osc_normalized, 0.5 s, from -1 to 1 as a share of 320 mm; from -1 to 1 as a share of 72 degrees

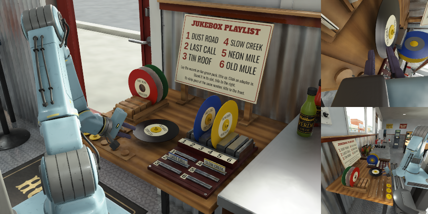R 430 207 42, 77 -31 -56, 52 -21 83, 24. Base. Camera -249 -561 647, 67 60 -44, 65 -76 -3

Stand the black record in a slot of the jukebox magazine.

[0.070, -0.034, -0.049, -0.009, -0.006, 0.001, 0.32, 0.000, 0.000, 0.000]
